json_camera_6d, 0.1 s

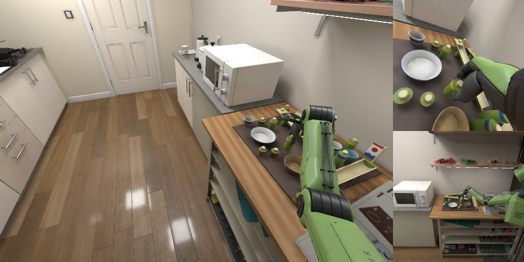R 420 37 721, 1 76 65, 48 -58 66, 29, tips 15 25 124, 24 69 126, 6 68 125, -10 42 56. Base. Head 13 41. Camera 600, 0 -76 -65
{"arm": {"position": [0.420, 0.037, 0.721], "rotation": [-0.879, -0.306, 0.365, 0.477, -0.577, 0.664], "gripper": 0.029, "thumb": [0.015, 0.025, 0.124], "index": [0.024, 0.069, 0.126], "middle": [0.006, 0.068, 0.125], "ring": [-0.010, 0.042, 0.056]}, "base": [0.000, 0.000, 0.000], "head": [0.224, 0.710]}

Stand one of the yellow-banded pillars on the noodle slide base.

{"arm": {"position": [0.420, 0.035, 0.719], "rotation": [-0.881, -0.300, 0.365, 0.473, -0.577, 0.666], "gripper": 0.013, "thumb": [0.017, 0.037, 0.121], "index": [0.022, 0.061, 0.124], "middle": [0.006, 0.064, 0.123], "ring": [-0.010, 0.044, 0.055]}, "base": [0.000, 0.000, 0.000], "head": [0.224, 0.710]}
